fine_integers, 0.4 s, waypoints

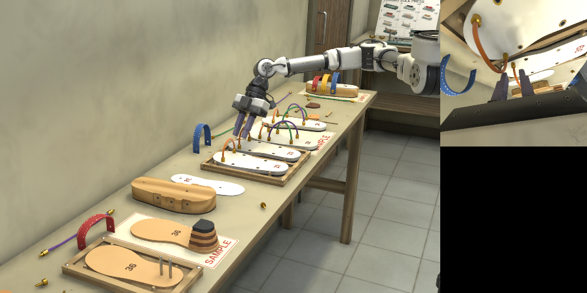R 786 16 88, 13 53 -84, -97 23 0, 24. Base. Camera 149 1424 659, 42 -83 -37, -89 -45 0
78611,1601,8765,-16381,20781,4832,2356,0,0,0

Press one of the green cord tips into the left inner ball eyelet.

77871,-1225,16161,-16395,20773,4854,3556,-2,-17,-2
